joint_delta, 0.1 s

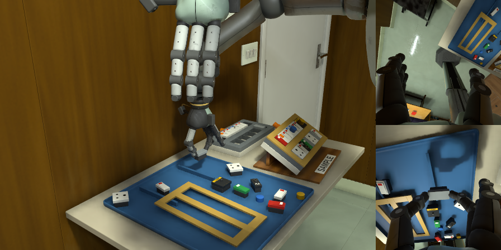R joints 90 37 -119 85 -61 2 -104, 559 -266 92, 0 0 -100, -47 -88 0, 39, tips 0 -28 145, 23 85 142, 0 28 146, -23 87 141. L joints -26 136 50 124 -74 40 -110, 418 247 457, 0 0 -100, 0 -100 0, 126, tips 0 76 145, 23 -74 147, 0 -74 147, -23 -74 147. Torso joints 892. Base. Camera 279 813 598, 27 -90 -35, -96 -28 -2

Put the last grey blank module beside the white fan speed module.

R490539530518477484645485t500519494i500498501m500471490r500501499 B500500500
